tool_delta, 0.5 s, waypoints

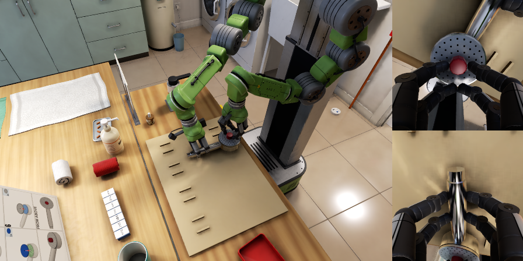R 5 794 598, 25 96 -10, -37 20 91, 21, tips 19 -19 146, 18 18 146, -18 18 146, -18 -17 146. L 133 760 660, 0 100 0, -79 0 62, 25, tips 18 21 146, 18 -20 146, -18 -8 143, -18 9 143. Camera 825, -1 75 66, 100 2 0

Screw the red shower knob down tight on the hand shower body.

R500500500500500500485t500524489i500467482m500468483r500531483 L509516499500500372507t500503500i500496500m500484503r500515503
